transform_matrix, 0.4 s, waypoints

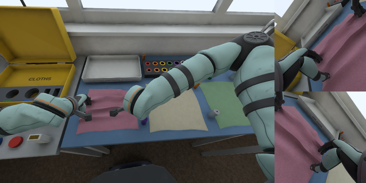R 448 -39 21, -6 0 -100, 100 -6 -6, 44, tips 13 11 105, 18 67 105, 4 68 105. L 452 161 16, -6 0 -100, -100 5 6, 43, tips 12 -12 104, 18 -67 105, 4 -68 106. Base. Head -8 38. Camera 237 -11 442, 55 -11 -83, -13 -99 4
right matrix: 0.056 0.996 -0.063 0.448 0.998 -0.056 -0.001 -0.039 -0.004 -0.063 -0.998 0.021; gripper: 0.044; thumb: 0.013 0.011 0.105; index: 0.018 0.067 0.105; middle: 0.004 0.068 0.105
left matrix: -0.045 -0.997 -0.059 0.452 -0.999 0.045 -0.002 0.161 0.004 0.059 -0.998 0.016; gripper: 0.043; thumb: 0.012 -0.012 0.104; index: 0.018 -0.067 0.105; middle: 0.004 -0.068 0.106
base: 0.000 0.000 0.000
head: -0.141 0.663

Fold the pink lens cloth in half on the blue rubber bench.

right matrix: 0.056 0.996 -0.073 0.443 0.998 -0.056 0.000 -0.040 -0.004 -0.073 -0.997 0.016; thumb: 0.013 0.011 0.104; index: 0.018 0.068 0.105
left matrix: -0.054 -0.996 -0.069 0.452 -0.999 0.054 -0.001 0.161 0.004 0.069 -0.998 0.015; index: 0.018 -0.068 0.105; middle: 0.004 -0.067 0.106
head: -0.143 0.664
